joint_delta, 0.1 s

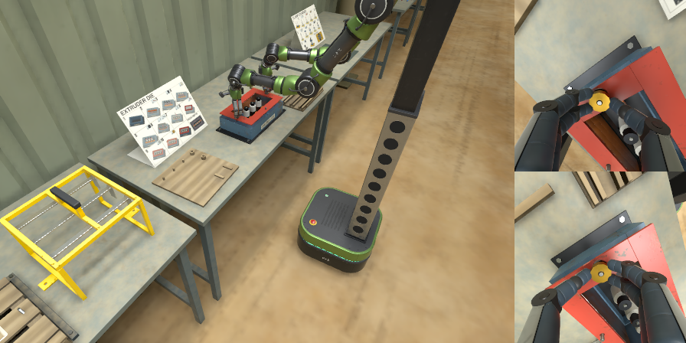R joints -18 23 67 -27 -68 -126, 625 -78 981, -8 5 -100, -86 50 10, 21, tips 0 -20 146, 12 18 147, -12 17 146. L joints 4 23 67 27 -68 126, 644 224 980, -7 8 -99, 71 -70 -10, 20, tips 0 20 145, 12 -19 146, -12 -17 146. Torso joints 833. Base. Camera -101 1384 1846, 34 -64 -68, -88 -48 1

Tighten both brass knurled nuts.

R486551420421331838485t500513495i500492497m500493497 L514553416579332161484t500489496i500509497m500507497 B500500500
